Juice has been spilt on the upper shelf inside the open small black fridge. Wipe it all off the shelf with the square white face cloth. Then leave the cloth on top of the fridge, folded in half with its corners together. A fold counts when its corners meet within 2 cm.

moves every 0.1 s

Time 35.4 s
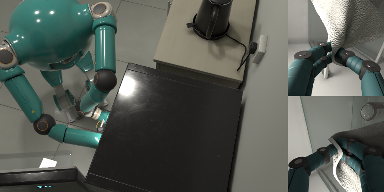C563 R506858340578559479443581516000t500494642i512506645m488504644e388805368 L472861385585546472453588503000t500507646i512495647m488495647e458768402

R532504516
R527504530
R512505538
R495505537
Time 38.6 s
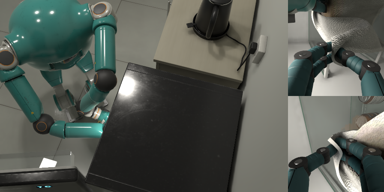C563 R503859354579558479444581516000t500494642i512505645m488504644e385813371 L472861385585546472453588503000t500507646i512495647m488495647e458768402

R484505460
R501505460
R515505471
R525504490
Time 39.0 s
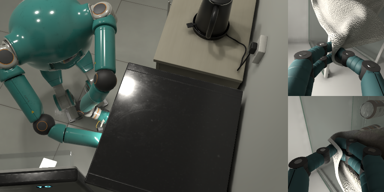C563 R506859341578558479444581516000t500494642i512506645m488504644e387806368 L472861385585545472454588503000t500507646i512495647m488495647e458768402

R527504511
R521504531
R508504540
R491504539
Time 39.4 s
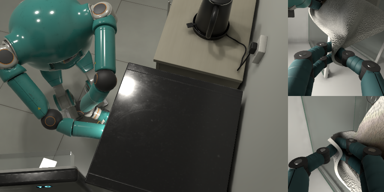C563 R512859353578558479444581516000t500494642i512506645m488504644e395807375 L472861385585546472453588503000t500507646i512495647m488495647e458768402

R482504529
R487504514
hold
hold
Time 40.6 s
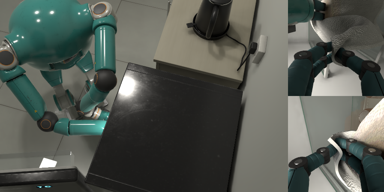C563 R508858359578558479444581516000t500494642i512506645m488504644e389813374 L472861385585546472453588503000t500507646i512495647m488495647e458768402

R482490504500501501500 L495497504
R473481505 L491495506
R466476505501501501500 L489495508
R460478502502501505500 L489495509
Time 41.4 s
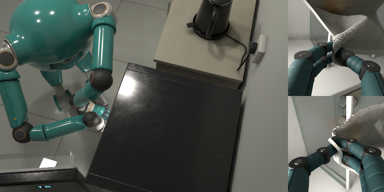C563 R476844360566572479432570522000t500494642i512506645m488504644e365809360 L464856392585546472453588503000t500507646i512495647m488495647e454766402

R457486496504501510500 L490495508
R461487497503501509500 L491495507
R467489498502501508500 L492496506
R475491498502501506500 L494497505
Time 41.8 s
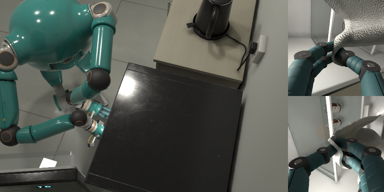C563 R462839360558579481425561525000t500494642i512506645m488504644e355803355 L460854394585546472453588503000t500507646i512495647m488495647e451765402

R483494498501500504500 L496498504
R491497499501500502500
hold
hold
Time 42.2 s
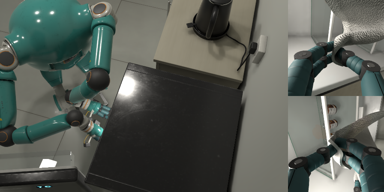C563 R457838359555581482423558526000t500494642i512506645m488504644e352801354 L459854395585546472453588503000t500507646i512495647m488495647e451765402

hold
hold
hold
hold
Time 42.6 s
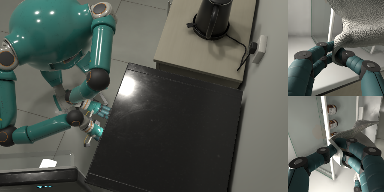C563 R457838359555581482423558526000t500494642i512506645m488504644e352801354 L459854395585546472453588503000t500507646i512495647m488495647e451765402

hold
hold
hold
hold
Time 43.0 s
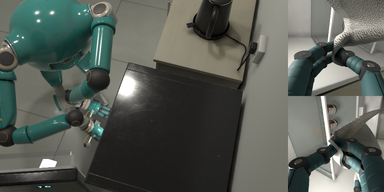C563 R457838359555581482423558526000t500494642i512506645m488504644e352801354 L459854395585546472453588503000t500507646i512495647m488495647e451765402

hold
hold
hold
hold
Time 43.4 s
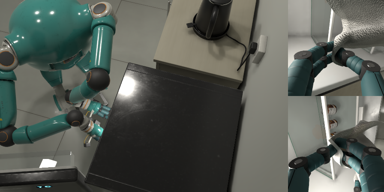C563 R457838359555581482423558526000t500494642i512506645m488504644e352801354 L459854395585546472453588503000t500507646i512495647m488495647e451765402

hold
hold
hold
hold
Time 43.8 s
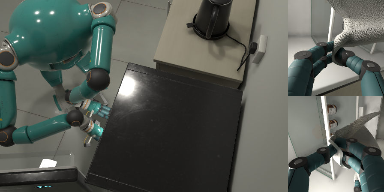C563 R457838359555581482423558526000t500494642i512506645m488504644e352801354 L459854395585546472453588503000t500507646i512495647m488495647e451765402

hold
hold
hold
hold
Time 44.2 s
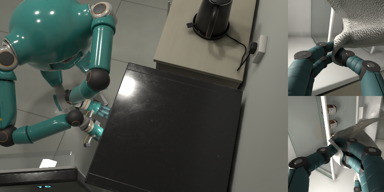C563 R457838359555581482423558526000t500494642i512506645m488504644e352801354 L459854395585546472453588503000t500507646i512495647m488495647e451765402

hold
hold
hold
hold
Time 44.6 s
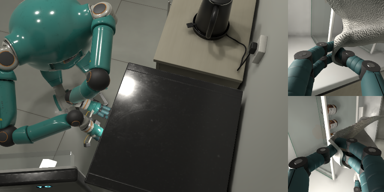C563 R457838359555581482423558526000t500494642i512506645m488504644e352801354 L459854395585546472453588503000t500507646i512495647m488495647e451765402

hold
hold
hold
hold
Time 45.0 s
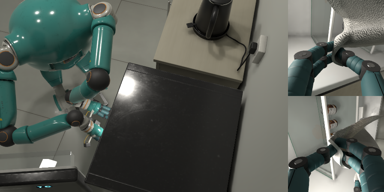C563 R457838359555581482423558526000t500494642i512506645m488504644e352801354 L459854395585546472453588503000t500507646i512495647m488495647e451765402

hold
hold
hold
hold
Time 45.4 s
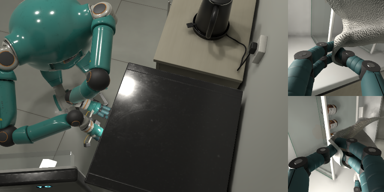C563 R457838359555581482423558526000t500494642i512506645m488504644e352801354 L459854395585546472453588503000t500507646i512495647m488495647e451765402

hold
hold
hold
hold
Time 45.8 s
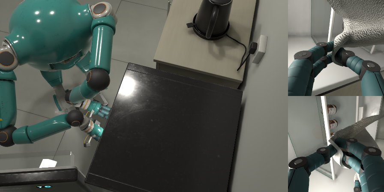C563 R457838359555581482423558526000t500494642i512506645m488504644e352801354 L459854395585546472453588503000t500507646i512495647m488495647e451765402

hold
hold
hold
hold
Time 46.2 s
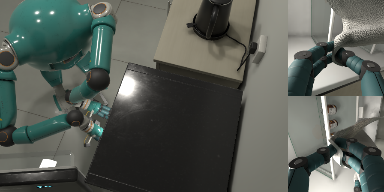C563 R457838359555581482423558526000t500494642i512506645m488504644e352801354 L459854395585546472453588503000t500507646i512495647m488495647e451765402

hold
hold
hold
R495493500 L499489501500498502500
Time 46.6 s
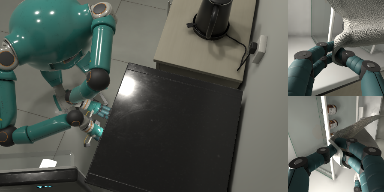C563 R457838359555581482423558526000t500494642i512506645m488504644e352801354 L459854395585546472453588503000t500507646i512495647m488495647e451765402

R489484499e491488495 L498477502499497504500
R482473499499501500500e486482492 L497464502498496506500
R478467498 L497455503497494508500
R476465498500501500500 L497451504497493509500
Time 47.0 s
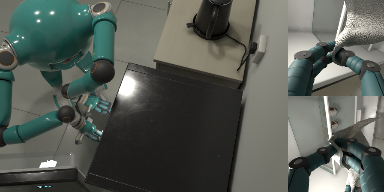C563 R449826359555581480423559526000t500494642i512506645m488504644e347794351 L458837397581554477444583497000t500507646i512495647m488495647e457751403

R477465499500501500500 L497452504498494509500
R479469499 L497457504498495508500
R482474499 L498464503498495506500e514466514
R487480499500500500500 L499472502499496504500e510476511
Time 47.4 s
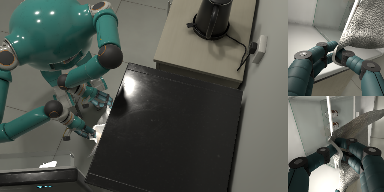C563 R440813358555581480423559526000t500494642i512506645m488504644e339787349 L456820398576562481436576490000t500507646i512495647m488495647e466734409

R491486499 L499481501499498503500e509485508
R495492499 L500491501500499502500e505491505
L500498501e501499501
Le499500500
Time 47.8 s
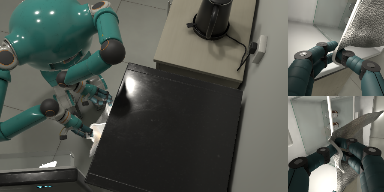C563 R438810358555581480423559526000t500494642i512506645m488504644e337784349 L456816399575564482434574489000t500507646i512496647m488495647e469729411

hold
hold
hold
R500499500 L500499500
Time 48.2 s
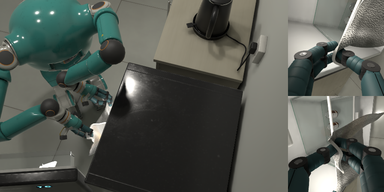C563 R438810358555581480423559526000t500494642i512506645m488504644e337784349 L456816399575564482434574489000t500507646i512496647m488495647e469729411

R500495500e501499502 L500495500e504501500
R500489500499501500500e501496504 L500489500499500500500e507499500
R500483500e501491505 L500483500e507494501
R500479501e501487505 L500479500e506488503
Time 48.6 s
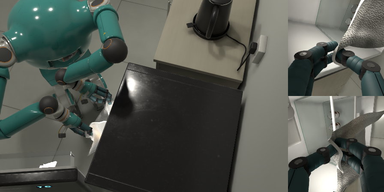C563 R438805358555581478424559527000t500494642i512506645m488504644e338782350 L456811399575564482434574488000t500507646i512496647m488495647e471728411

R500475500e501483504 L500475499e506484504
R501472500e501480504 L500472499e506482505
R500474500500500500500e501481504 L500474500e505483504
R500477500e499481504 L500477500e503483504
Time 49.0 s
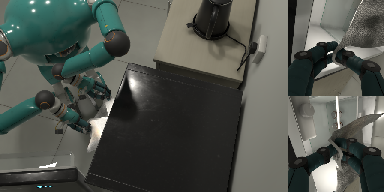C563 R438792358555581478424559526000t500494642i512506645m488504644e338773352 L456799399575564482434574488000t500507646i512496647m488495647e474720413

R500478500e499480503 L500478500e502482503
R500477500e500480503 L500477500e502482504
R500478500e500481503 L500478500e502482503
R500479500e499480503 L500479500e501482503
